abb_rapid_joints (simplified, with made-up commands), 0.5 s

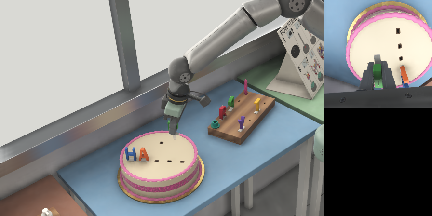R joints -49 43 12 81 -17 47 32, 412 528 945, 17 11 -98, -58 81 -1, 12. Torso joints 523. Camera -624 1233 1882, 69 -45 -56, -60 -80 -10
MoveAbsJ [-49.0,42.6,11.7,81.4,-17.5,47.0,32.1], v10, fine, tool0;
g_MoveTo 12.1;
Set_torso [523.1];

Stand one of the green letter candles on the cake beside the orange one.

MoveAbsJ [-52.5,53.9,13.9,62.8,-18.5,53.9,25.8], v200, fine, tool0;
g_MoveTo 10.1;
